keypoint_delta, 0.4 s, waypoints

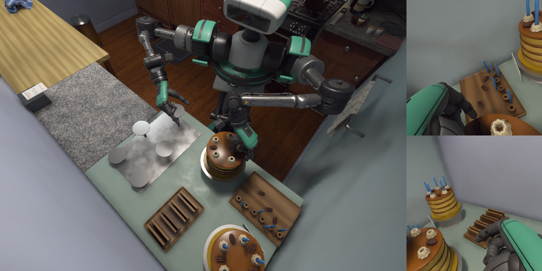R -79 610 458, 70 65 -29, -35 -3 -94, 60, tips 15 -5 124, 15 98 125, 6 44 74, -10 40 66, -22 39 60. L 149 666 294, -15 97 -20, -79 0 62, 27, tips 15 -17 125, 15 -74 126, 7 -44 69, -10 -41 61, -22 -40 55. Base. Camera 887, 1 87 50, 100 -1 0

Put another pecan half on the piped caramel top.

R500500500499500496502500504t500500500m500500499r500500499l500500500 L500491500496500503503500497t500499500i500499500m500500505r500500504l500500503 B500500500
